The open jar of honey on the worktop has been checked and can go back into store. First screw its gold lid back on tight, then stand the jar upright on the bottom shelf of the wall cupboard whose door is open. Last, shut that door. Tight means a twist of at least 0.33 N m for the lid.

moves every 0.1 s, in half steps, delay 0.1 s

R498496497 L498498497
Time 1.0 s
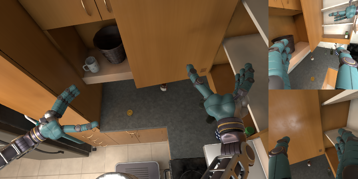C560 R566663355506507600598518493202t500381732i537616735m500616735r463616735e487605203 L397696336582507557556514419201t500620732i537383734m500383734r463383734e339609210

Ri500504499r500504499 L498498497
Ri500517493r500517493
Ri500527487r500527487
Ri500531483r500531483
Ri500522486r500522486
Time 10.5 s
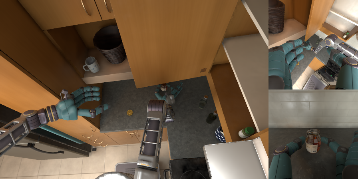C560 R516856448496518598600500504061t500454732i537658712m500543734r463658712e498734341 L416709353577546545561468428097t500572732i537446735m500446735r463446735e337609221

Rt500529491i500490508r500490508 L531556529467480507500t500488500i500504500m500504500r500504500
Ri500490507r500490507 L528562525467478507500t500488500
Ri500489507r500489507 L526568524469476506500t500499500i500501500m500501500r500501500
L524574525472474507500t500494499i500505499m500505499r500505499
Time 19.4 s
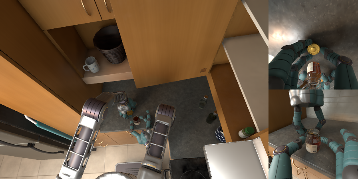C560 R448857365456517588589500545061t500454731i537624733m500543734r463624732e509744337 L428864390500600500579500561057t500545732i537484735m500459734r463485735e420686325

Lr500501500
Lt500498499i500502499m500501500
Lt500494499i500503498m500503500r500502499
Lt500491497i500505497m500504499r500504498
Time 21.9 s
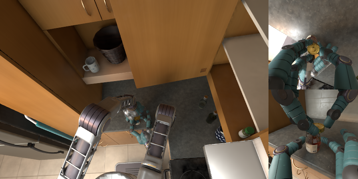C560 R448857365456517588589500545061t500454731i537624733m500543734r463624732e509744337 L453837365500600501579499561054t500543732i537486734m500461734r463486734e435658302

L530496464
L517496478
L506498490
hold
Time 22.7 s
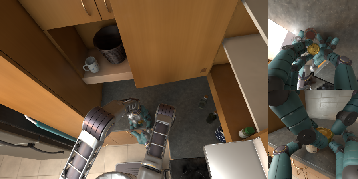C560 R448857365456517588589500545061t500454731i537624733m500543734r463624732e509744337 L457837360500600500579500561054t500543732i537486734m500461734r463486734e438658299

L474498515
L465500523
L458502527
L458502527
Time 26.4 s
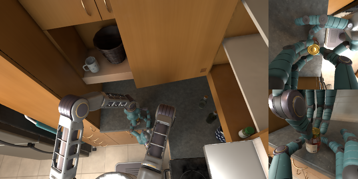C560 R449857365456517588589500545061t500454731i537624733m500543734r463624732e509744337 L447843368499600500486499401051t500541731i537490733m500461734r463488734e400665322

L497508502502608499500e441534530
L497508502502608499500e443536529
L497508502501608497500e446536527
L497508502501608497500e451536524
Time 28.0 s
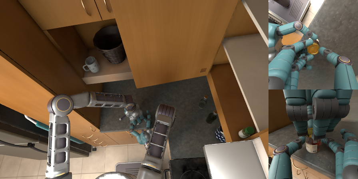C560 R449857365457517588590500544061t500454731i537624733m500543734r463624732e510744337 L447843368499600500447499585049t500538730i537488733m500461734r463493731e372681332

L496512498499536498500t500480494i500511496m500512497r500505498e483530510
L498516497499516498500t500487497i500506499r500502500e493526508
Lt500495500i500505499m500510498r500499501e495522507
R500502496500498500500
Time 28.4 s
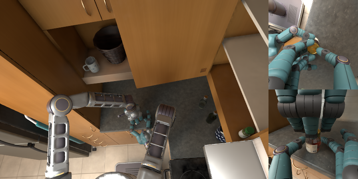C560 R449857365457517588590500544061t500454731i537624733m500543734r463624732e510744337 L447842368499600501460499592037t500528726i537493732m500462734r463498730e371682332

Lt500494500i500507499m500511498r500500501
hold
L496518498499512498500t500492499i500508498m500513497r500501500
L496518498499530498500t500491498i500509498m500513497r500502500
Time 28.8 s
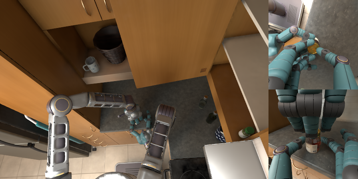C560 R449857365457517589590500544061t500454731i537624733m500543734r463624732e510745336 L447842368499600501462498592037t500528727i537493733m500463734r463499730e371682332

L496520498496544498500
L495520499496548498500t500490497i500509497m500513497r500502499
L495520499498538497500
L496520498498522497500t500488497i500510496m500513497r500502499
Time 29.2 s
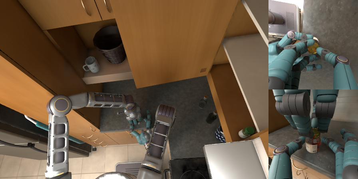C560 R449857365457517589590500543061t500454731i537624733m500543734r463624732e510745336 L447842368499600501487499599035t500527727i537496732m500463734r463501730e369684333

hold
L497520495499506498500t500492498i500503499r500500501
L497520495
Lt500494499i500501500m500512498r500499501
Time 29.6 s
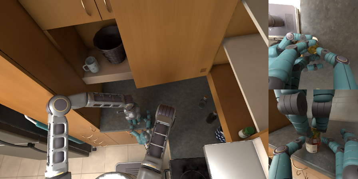C560 R449857365457517589590500543061t500454731i537624733m500543734r463624732e510745336 L447842368500600501490499599035t500527727i537500731m500463734r463501730e368684333

Lt500497500m500508499
L497518495t500499500i500501500m500503500r500499500
L497514495t500501500i500499500m500499500
L497504495i500498500m500499500r500498500
L497492495t500502500i500497500m500499500r500497500
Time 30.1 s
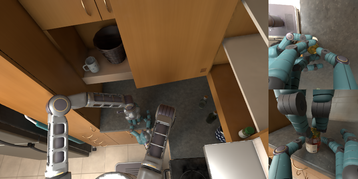C560 R449857365457517589590500543061t500454731i537624733m500543734r463624732e510745336 L447842368500600501490499600038t500527727i537499731m500461734r463501730e368684333

L497468495497504499500t500503500i500497500m500498500r500496500
L498442497t500510505i500493504m500499501r500491505
L500416500t500504504i500496503m500502500r500495504e478464485
R500500496 L501406502501500497500t500501502i500498501e475458480
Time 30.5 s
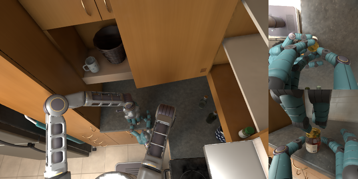C560 R449857365456517588590500544061t500454731i537624733m500543734r463624732e510745337 L447832368500600501492499600045t500534731i537493734m500460735r463494733e365678330

R501494497e511496498 L501396509506498494500t500501501i500498501m500502500r500498501e469448474
R502486499e525486495 L504390514508496491500t500497501m500504500
R508470507496502498500e539466491 L504386519511492487500i500498501m500504500
R518454515495504496500e538442494 L501386522513490483500m500505500
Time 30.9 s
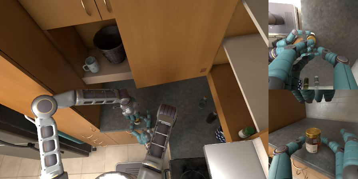C560 R450855366457518588590500544061t500454731i537624733m500543734r463624732e514742336 L448811371506600507489494599039t500532732i537492735m500464734r463492734e358665323

R538442529492508493500e531410498 L495386526514488480500t500496500m500504500r500499500
R555436542489512490500e525384499 L487388529515486478500t500495500m500504500
R568434553487516489500e519374496 L480390530515482475500t500495500m500504500e459472469
R576434555487522489500e515372489 L476392530517480474500t500495500m500504500e434446434
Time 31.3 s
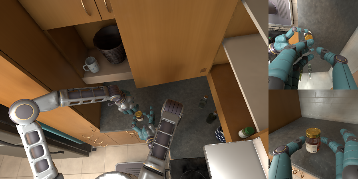C560 R460844374466528590593497536061t500454731i537624733m500543734r463624732e520720335 L447789378519596519477485596029t500527732i537492735m500469734r463491734e346652312

R582432554489526490500e512380484 L470394532518480471500t500495500m500504500e438444425
R582430549489530490500 L463398528518480471500t500495500m500504500
R583426544492534491500 L463398531518478471500t500495500m500504500
R583426539493538492500 L462402534518478471500t500496500m500504500
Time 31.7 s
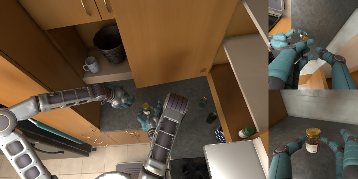C560 R478831385486538592598494518061t500454731i537624733m500543734r463624732e522695330 L442768385533588535460479589019t500521732i537491735m500474734r463491734e334639295

R585428534496538493500 L462406534519478473500t500496500m500504500
R582426529499538494500 L464408533517478474500t500496500m500504500
R579426521499540494500e482430478 L467408535517478474500t500496500m500504500
R574428515501538495500 L470410536517480474500t500496500m500504500
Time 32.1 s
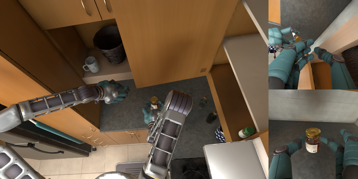C560 R496818391512541590599490491061t500454731i537624733m500543734r463624732e522677324 L435749393542575551442478579009t500516732i537491735m500479734r463491734e330629279

R556442509502530496500 L478430526514486480500t500496500m500504500
R537462504502520496500 L486454515511492487500t500496500m500504500
R523474500503514498500 L493468511507494492500m500504500
R522476501503512498500 L494468513508494493500m500504500
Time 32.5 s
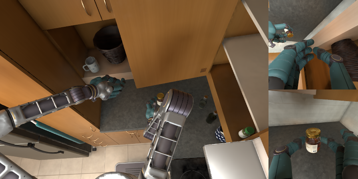C560 R505809392527541587596489476061t500454731i537624733m500543734r463624732e521670321 L432739398546566560434480573000t500512732i537491735m500484734r463491734e333623271

R522474499502512499500 L493466511506494494500m500504500e519486489
R522472499502512499500e485484497 L495466507505496493500m500505500e492502498
R524470498503512498500e477480500 L490464510507494492500m500505500e463518508
R531460498502518496500 L490452519509492488500t500498499i500501499m500501499r500501500e450528510
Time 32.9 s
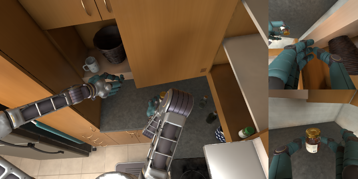C560 R511805392534540585594489468061t500454731i537624733m500543734r463624732e519666320 L431733401547562563431481570000t500512732i537491735m500487735r463491734e333622268

R542450496502524496500 L493436527512492484500t500497499m500501499e442534511
R550442494503526498500 L496424533512492481500e442536511
R561432490505530497500 L506416534513494479500e440542521
R573420485507536496500 L513404541514494476500e438550529
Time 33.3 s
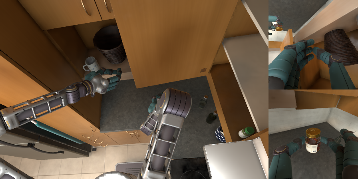C560 R522795391549538579587488452061t500454731i537624733m500543734r463624732e517657315 L431719407549552570425484564000t500511732i537493734m500486735r463492734e323627269

R578412482507538496500 L520396546515496475500e445552537
R576412479509536495500 L525396548514498476500e457550541
R575412475509534495500 L535398544513502479500e472546547
R575414470510534494500 L544402544510504481500e486540548
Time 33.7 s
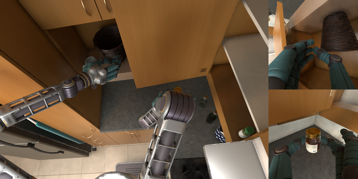C560 R538778387568533566572489431061t500454731i537624733m500543735r463624732e517647306 L436699417555538575422491562000t500511732i537493734m500486735r463492734e318632273

R574410468510532494500 L550404542508506482500e503530549
R573410467510530494500 L554408540508508482500e517518546
R572410465512530493500 L554414538507510484500e531508542
R570412461512528493500 L553424532505510488500e540502537
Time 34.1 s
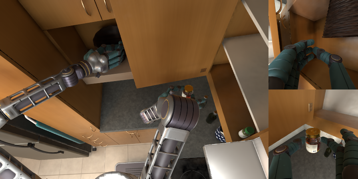C560 R553761381581528552556493417061t500454731i537624733m500543735r463624732e518638297 L447680426562529573425497566000t500511732i537493734m500486735r463492734e323632278

R568412458512528493500 L542440524503506489500e536500530
R570410457511526491500 L530454515503504494500e524504525
R573416462511522491500 L513474506502502496500e506512522
R576424472509520492500 Le498514520
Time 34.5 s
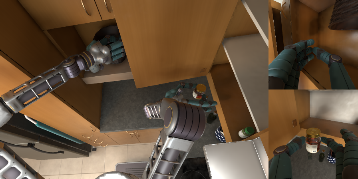C560 R568745373590521539541497409061t500454731i537624733m500543735r463624732e520631287 L454671430567525570427500569000t500511732i537493734m500486735r463492734e330630280

R584444488508514493500
R589464506506510494500
R595482521
R598490529
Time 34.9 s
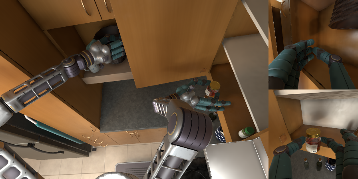C560 R587737373593518532533500406061t500454731i537624733m500543735r463624732e523630282 L454671431567524571427501569000t500511732i537493734m500486735r463492734e329631281

R598494533
R594496531
R583498528
R568504521
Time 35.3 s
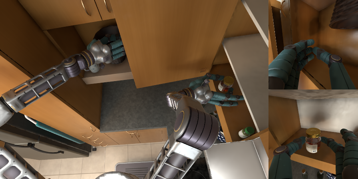C560 R607737380593517532532500405061t500454731i537624733m500543735r463624732e528634284 L454671431567524571427500569000t500511732i537493734m500486735r463492734e329631281

R545512513
R523520508
R506522503
R499520498
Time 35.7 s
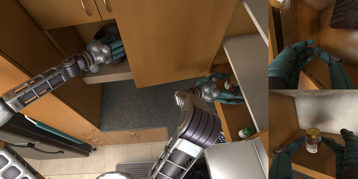C560 R614742382593517532533500406061t500454731i537624733m500543735r463624732e530637286 L454671431567524571427500569000t500511732i537493734m500486735r463492734e329631281

R496514498
R495508496
hold
hold
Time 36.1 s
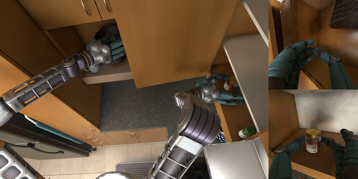C560 R614744383593516533533500406061t500454731i537624733m500543735r463624732e531639288 L454671431567524571427500569000t500511732i537493734m500486735r463492734e329631281

hold
hold
hold
hold
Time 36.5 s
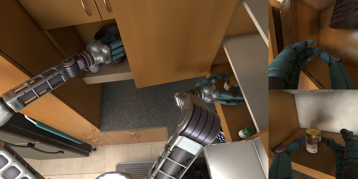C560 R614744383593517533533500406061t500454731i537624733m500543735r463624732e531639288 L454671431567524571427500569000t500511732i537493734m500486735r463492734e329631281

R495500496 L495498496
hold
hold
L497496495
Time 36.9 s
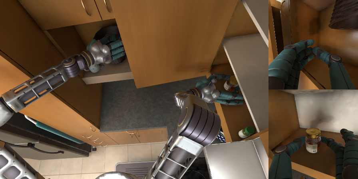C560 R614744383593517533533500406061t500454731i537624733m500543735r463624732e531639288 L454672431567524571427500569000t500511732i537493734m500486735r463492734e329631281

hold
hold
hold
hold
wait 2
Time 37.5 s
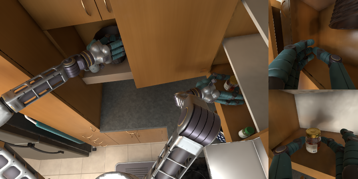C560 R614744383593517533533500406061t500454731i537624733m500543735r463624732e531639288 L454671431567524571427500569000t500511732i537493734m500486735r463492734e329631281

hold
hold
hold
hold
hold
hold
hold
hold
hold
hold
Rm500458485
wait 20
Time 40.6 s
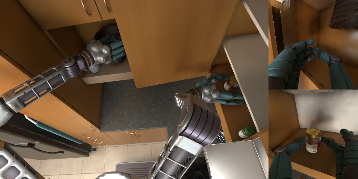C560 R614744383593517533533500406061t500454731i537624733m500543734r463624732e531639288 L454671431567524571427500569000t500511732i537493734m500486735r463492734e329631281

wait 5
Rt500527492m500460486
R495502496t500513497m500480495
Rt500499500m500500501
Rm500501500
Rt500499500m500501500
Rt500499500m500501500
Rt500497500m500502500
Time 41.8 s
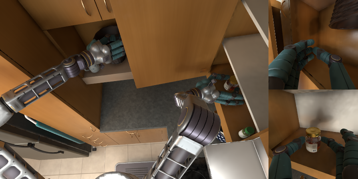C560 R614745383593517533533500406066t500451732i537624733m500546735r463624732e531639288 L454671431567524571427500569000t500511732i537493734m500486735r463492734e329631281

Rt500490500i500518490m500510499r500518491
Rt500485500i500525486m500514499r500522488 L495496496
Rt500490500i500525485m500510499r500522487
Ri500520486m500505500r500520486
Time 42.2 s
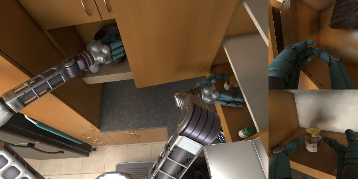C560 R614745382593517533533500406090t500439732i537648720m500558734r463645721e531639288 L454671431567524571427500569000t500511732i537493734m500486735r463492734e329631281

Ri500515488r500517487
Ri500510492r500512490
R493494495i500506495r500507494
R486490492
